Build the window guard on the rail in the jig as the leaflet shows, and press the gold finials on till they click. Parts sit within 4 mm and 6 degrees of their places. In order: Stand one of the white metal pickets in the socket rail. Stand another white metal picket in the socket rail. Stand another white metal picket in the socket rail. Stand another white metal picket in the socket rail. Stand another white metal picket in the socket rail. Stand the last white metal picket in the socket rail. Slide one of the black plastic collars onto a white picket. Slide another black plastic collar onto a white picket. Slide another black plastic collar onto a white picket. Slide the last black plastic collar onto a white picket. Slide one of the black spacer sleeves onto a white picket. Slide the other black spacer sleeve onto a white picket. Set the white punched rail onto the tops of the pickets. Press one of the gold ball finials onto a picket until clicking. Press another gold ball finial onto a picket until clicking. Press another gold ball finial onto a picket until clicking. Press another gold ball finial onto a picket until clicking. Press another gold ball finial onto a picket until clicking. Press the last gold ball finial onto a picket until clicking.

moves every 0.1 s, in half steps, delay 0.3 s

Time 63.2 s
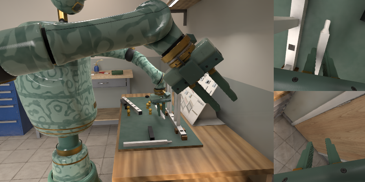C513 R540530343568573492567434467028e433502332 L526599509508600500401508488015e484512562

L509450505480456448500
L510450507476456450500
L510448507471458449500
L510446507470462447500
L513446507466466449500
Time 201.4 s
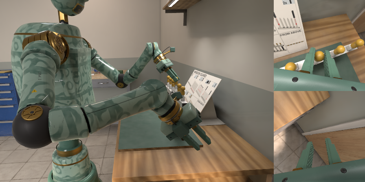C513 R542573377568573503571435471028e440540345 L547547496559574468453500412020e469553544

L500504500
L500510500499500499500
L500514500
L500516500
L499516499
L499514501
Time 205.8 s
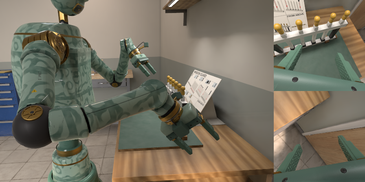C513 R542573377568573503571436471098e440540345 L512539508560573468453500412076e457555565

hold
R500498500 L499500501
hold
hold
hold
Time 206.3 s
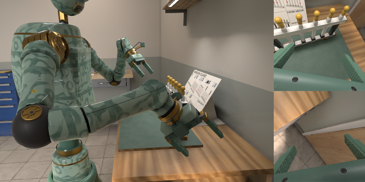C513 R542573377568573503571436471110e439540345 L509539509559574468453499412110e455554568

hold
hold
hold
hold
hold
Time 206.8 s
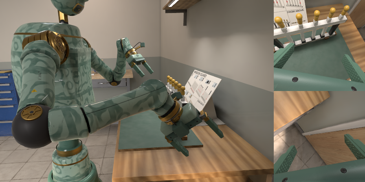C513 R542573377568573503571436471110e439540345 L508539509559574468453499412110e455554568

hold
hold
hold
hold
hold
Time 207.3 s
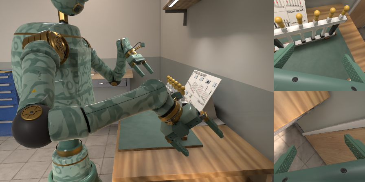C513 R542573377568573503571436471110e439540345 L508539509559574468453499412110e455554568

done
